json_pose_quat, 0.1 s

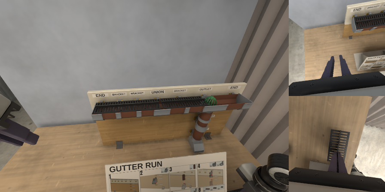R 278 -407 57, 1 0 -100, -100 -6 -1, 3. L 387 279 394, 34 1 -94, 1 -100 -1, 22. Base. Camera 159 -10 658, 83 -9 -54, -11 -99 0
{"right": {"position": [0.278, -0.407, 0.057], "rotation": [0.003, -0.728, 0.685, -0.003], "gripper": 0.003}, "left": {"position": [0.387, 0.279, 0.394], "rotation": [0.004, -0.985, -0.002, -0.175], "gripper": 0.022}, "base": [0.000, 0.000, 0.000]}

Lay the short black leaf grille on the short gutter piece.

{"right": {"position": [0.288, -0.408, 0.113], "rotation": [0.003, -0.728, 0.685, -0.002], "gripper": 0.000}}
